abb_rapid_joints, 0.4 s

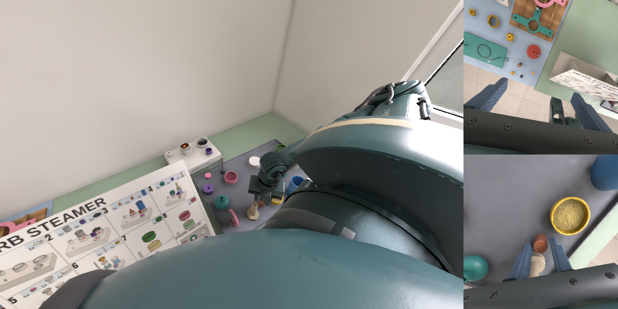R joints 80 89 -127 137 -129 60 -65, 217 -329 39, 1 0 -100, -83 -55 -1, 32. L joints -25 130 36 88 126 -95 21, 438 367 434, 0 0 -100, 0 -100 0, 110. Torso joints 448. Base. Head -43 46. Camera 88 -55 577, 51 -48 -72, -68 -73 0
T_ROB_R: MoveAbsJ [80.1,88.8,-127.2,137.0,-128.7,59.9,-64.7], vmax, fine, tool0;
T_ROB_R: g_MoveTo 31.9;
T_ROB_L: MoveAbsJ [-25.1,130.1,36.2,88.1,125.7,-94.8,21.0], vmax, fine, tool0;
T_ROB_L: g_MoveTo 110.0;
Set_torso [447.8];
Set_base [0.0,0.0,0.0];
Set_head [-42.9,45.7];

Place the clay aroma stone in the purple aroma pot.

T_ROB_R: MoveAbsJ [80.6,88.9,-126.6,136.9,-127.7,60.3,-65.3], vmax, fine, tool0;
T_ROB_R: g_MoveTo 18.4;
Set_base [-0.1,-0.1,0.0];
